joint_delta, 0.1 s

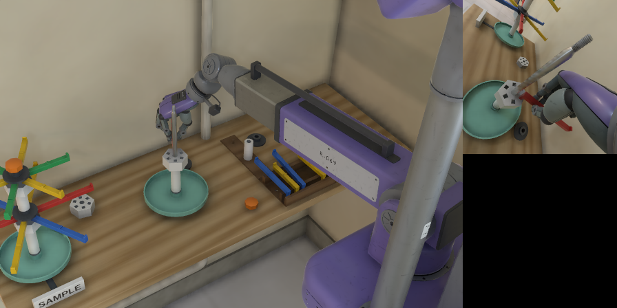R joints -5 86 124 31 -63 -66, 708 152 174, 8 -4 -100, 49 87 0, 7, tips 15 37 122, 24 58 122, 5 58 122, -8 28 64, -17 31 56. Torso joints 660. Base. Camera -457 808 1297, 61 -44 -66, -56 -83 3

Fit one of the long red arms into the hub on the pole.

R498492499495511496493t503523489i498488496m500489495r500500499l500500501 B500500500
